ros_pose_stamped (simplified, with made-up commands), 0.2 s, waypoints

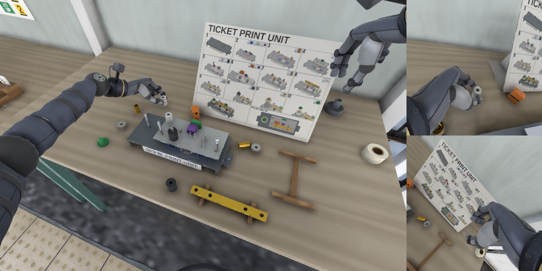R 485 -297 1135, 0 0 -100, 100 -9 0, 36, tips 15 21 125, 23 72 125, 6 73 125, -10 40 66, -21 39 59. L 718 147 888, -16 -73 -66, -98 22 0, 8, tips 16 -30 124, 17 -61 126, 7 -45 62, -10 -43 56, -22 -41 51. Base. Head 0 50. Camera 138 -11 1374, 64 1 -77, 0 -100 -1
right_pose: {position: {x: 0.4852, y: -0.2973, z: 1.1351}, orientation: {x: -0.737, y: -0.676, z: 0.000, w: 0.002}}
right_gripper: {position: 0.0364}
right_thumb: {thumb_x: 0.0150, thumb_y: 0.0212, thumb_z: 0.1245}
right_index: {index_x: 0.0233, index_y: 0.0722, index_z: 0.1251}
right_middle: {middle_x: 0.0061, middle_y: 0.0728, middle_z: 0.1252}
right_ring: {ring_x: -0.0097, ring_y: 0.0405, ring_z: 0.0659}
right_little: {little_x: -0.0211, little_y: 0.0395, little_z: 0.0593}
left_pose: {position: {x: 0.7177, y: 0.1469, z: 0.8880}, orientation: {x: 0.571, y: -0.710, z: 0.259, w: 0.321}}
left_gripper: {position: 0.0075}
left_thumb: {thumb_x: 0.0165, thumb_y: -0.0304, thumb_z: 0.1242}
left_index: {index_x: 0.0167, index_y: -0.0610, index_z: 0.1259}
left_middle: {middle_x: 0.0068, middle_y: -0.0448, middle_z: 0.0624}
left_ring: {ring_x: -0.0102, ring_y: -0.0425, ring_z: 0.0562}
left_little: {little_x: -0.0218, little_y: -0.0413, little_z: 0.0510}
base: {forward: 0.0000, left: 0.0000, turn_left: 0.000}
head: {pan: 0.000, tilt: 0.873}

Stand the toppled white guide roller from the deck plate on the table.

right_pose: {position: {x: 0.4853, y: -0.2973, z: 1.1351}, orientation: {x: -0.737, y: -0.676, z: -0.001, w: 0.003}}
right_gripper: {position: 0.0367}
right_thumb: {thumb_x: 0.0148, thumb_y: 0.0205, thumb_z: 0.1244}
right_middle: {middle_x: 0.0060, middle_y: 0.0728, middle_z: 0.1251}
right_ring: {ring_x: -0.0098, ring_y: 0.0402, ring_z: 0.0660}
right_little: {little_x: -0.0208, little_y: 0.0395, little_z: 0.0595}
left_pose: {position: {x: 0.7178, y: 0.1462, z: 0.8841}, orientation: {x: 0.571, y: -0.713, z: 0.257, w: 0.316}}
left_gripper: {position: 0.0000}
left_thumb: {thumb_x: 0.0183, thumb_y: -0.0466, thumb_z: 0.1191}
left_index: {index_x: 0.0188, index_y: -0.0433, index_z: 0.1197}
left_middle: {middle_x: 0.0068, middle_y: -0.0449, middle_z: 0.0623}
left_ring: {ring_x: -0.0106, ring_y: -0.0420, ring_z: 0.0559}
left_little: {little_x: -0.0214, little_y: -0.0413, little_z: 0.0509}
base: {forward: -0.0001, left: 0.0001, turn_left: 0.000}
